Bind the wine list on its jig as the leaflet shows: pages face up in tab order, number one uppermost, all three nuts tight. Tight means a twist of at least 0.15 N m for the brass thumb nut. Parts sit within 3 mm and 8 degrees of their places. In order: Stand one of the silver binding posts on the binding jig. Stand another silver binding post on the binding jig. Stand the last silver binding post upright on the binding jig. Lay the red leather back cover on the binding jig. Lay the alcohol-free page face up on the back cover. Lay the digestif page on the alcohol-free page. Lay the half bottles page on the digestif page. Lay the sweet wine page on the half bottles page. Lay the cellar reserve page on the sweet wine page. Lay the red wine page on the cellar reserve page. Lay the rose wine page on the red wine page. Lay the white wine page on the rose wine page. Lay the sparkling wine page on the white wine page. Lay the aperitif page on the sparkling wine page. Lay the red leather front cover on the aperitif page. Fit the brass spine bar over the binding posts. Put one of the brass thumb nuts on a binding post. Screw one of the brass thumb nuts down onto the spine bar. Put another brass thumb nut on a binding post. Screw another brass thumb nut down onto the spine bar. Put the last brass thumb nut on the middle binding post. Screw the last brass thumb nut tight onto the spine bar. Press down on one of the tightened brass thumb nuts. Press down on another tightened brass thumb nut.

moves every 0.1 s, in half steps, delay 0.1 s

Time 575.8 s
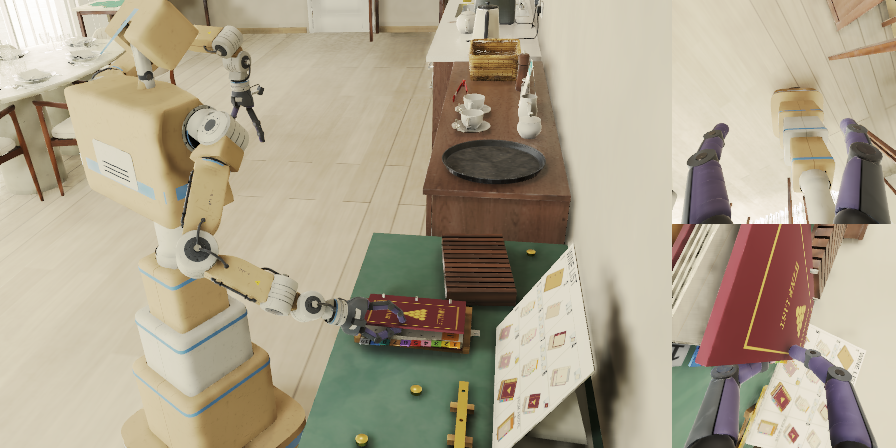C529 R523734545587544522538411527009t500487645i500513646e414675539 L416677729500600500574500433126t500575646i500426647e365598740

R468474478
R467464484t500499500i500501500
R473468490t500498501
R488482495t500497501
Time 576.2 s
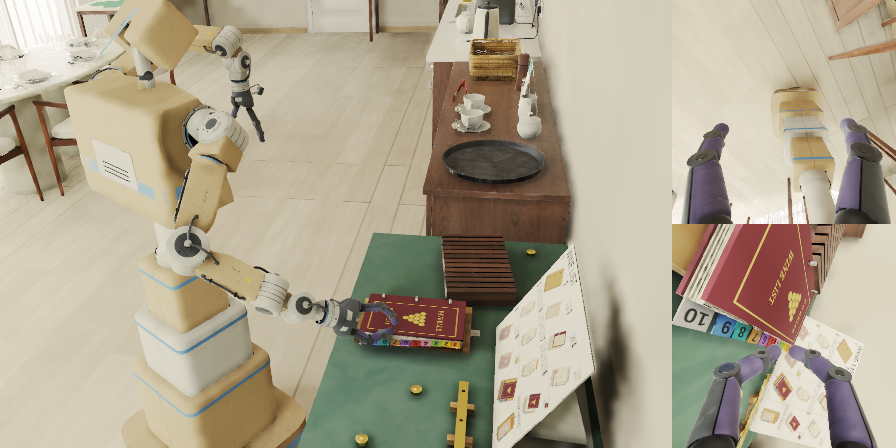C529 R518730540587544522538412527008t500489645i500513646e408670537 L416676729500600500574500433126t500575646i500426647e365598740

R496494498
hold
Rt500499500
B501498497
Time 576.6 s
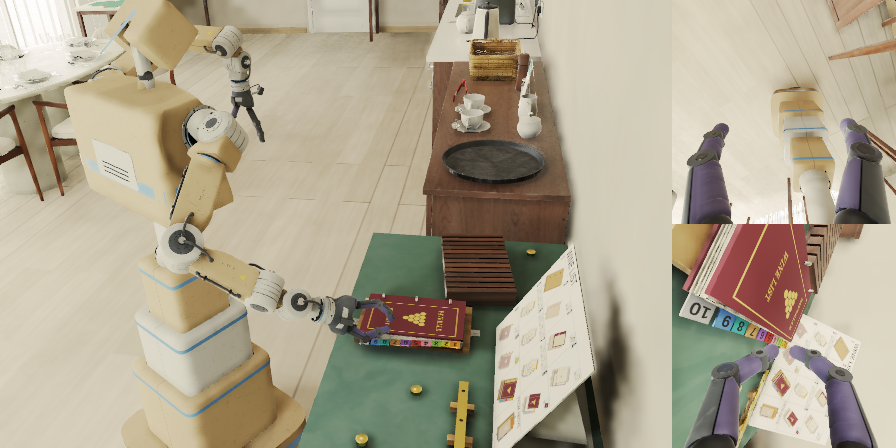C529 R516728540587544522538411527012t500486646i500514646e407669537 L416677729500600500574500433126t500575646i500426647e365598740

B506491489
B513481477
B518472464
B523463453
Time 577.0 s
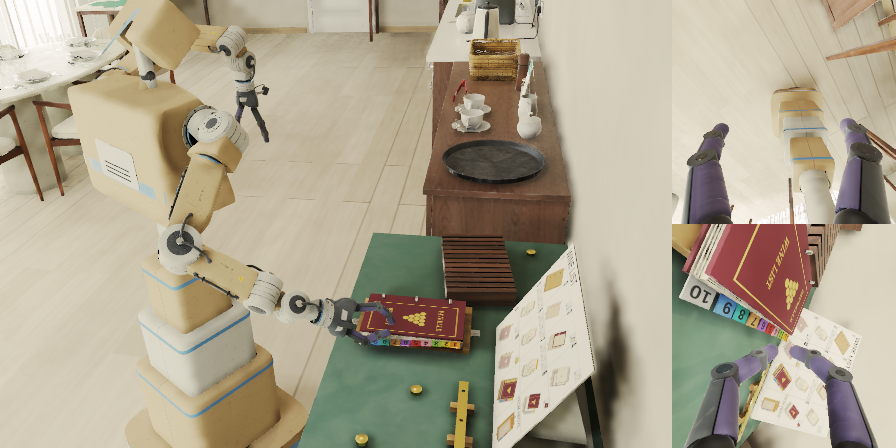C529 R517727534588543519538411525012t500485646i500514646e408669535 L423676727500600500571500430126t500575646i500426647e373598740

B528455444
B532448437
B533446433
B534444431
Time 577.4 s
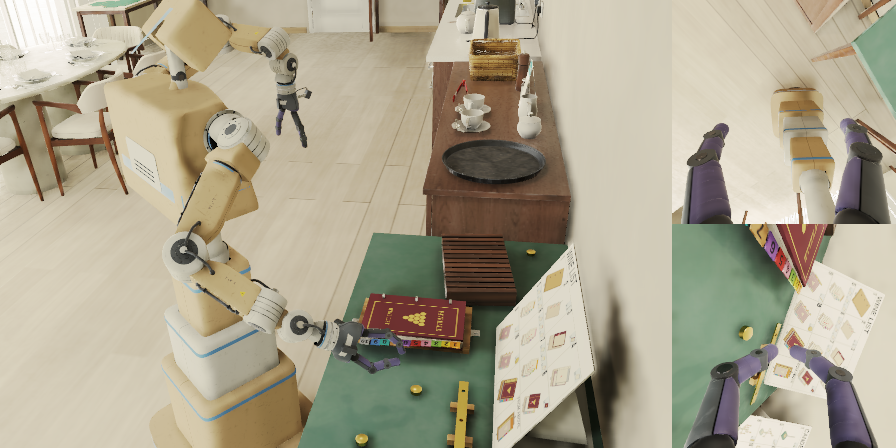C529 R520728507590544504542411519012t500485646i500514646e413669525 L459677713500600500559500419126t500575646i500426647e411598733

B533444432
B532447435
B530452440
B526458448
